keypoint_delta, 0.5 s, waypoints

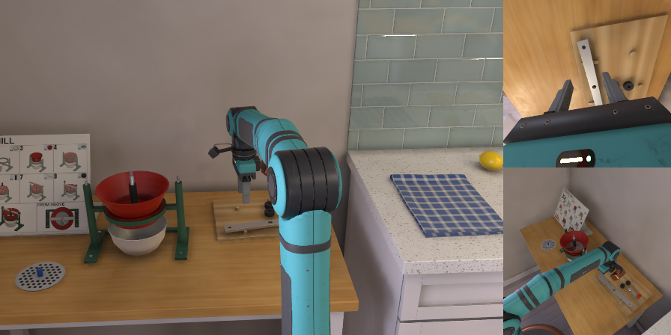R -25 767 1398, 0 100 -1, -21 1 98, 55. Camera 902, 0 44 90, 100 0 0

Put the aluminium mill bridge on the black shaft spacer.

R578572521504501502501499501
